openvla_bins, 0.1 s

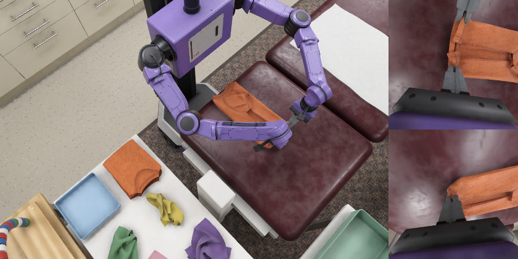R 340 53 1261, 15 21 97, -68 -69 26, 5. L 433 -28 1293, -26 55 80, -68 -68 25, 4. Base. Camera 2024, -4 -40 -92

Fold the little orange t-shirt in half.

122 119 123 127 129 128 0 121 119 122 127 130 127 0 128 128 128
